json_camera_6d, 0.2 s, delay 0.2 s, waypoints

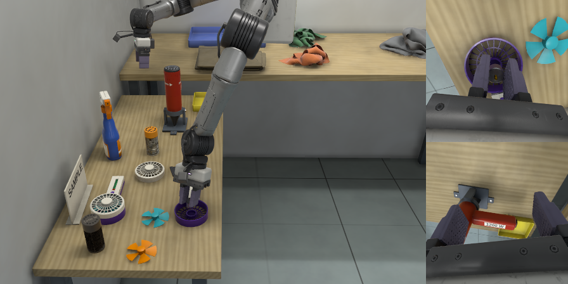R -289 -328 1696, -6 90 43, -28 -43 86, 94. L -70 169 1205, -15 97 19, -90 -22 38, 22. Base. Camera 830, -1 -86 -51
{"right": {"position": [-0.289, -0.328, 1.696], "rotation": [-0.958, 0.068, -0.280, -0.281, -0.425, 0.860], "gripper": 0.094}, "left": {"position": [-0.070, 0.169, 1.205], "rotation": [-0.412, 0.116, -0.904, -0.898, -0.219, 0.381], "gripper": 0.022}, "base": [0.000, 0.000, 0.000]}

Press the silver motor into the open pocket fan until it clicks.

{"right": {"position": [-0.289, -0.328, 1.696], "rotation": [-0.957, 0.067, -0.281, -0.282, -0.424, 0.860], "gripper": 0.094}, "left": {"position": [-0.070, 0.173, 1.209], "rotation": [-0.416, 0.115, -0.902, -0.896, -0.220, 0.385], "gripper": 0.000}, "base": [0.000, 0.000, 0.000]}
